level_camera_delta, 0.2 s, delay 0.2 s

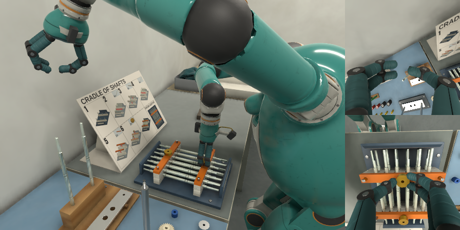R 118 470 628, -1 100 1, -35 1 -94, 19, tips 0 -20 145, 12 17 145, -12 16 146. L -281 143 532, -51 86 10, 71 35 61, 19, tips 0 18 129, 12 -17 131, -12 -17 130. Base. Camera 554, 0 43 90, 100 -1 0

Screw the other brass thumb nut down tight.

R500499499499581500485t500527487i500480491m500480491 L500500500500500500501t500500500i500500500m500500500 B500500500
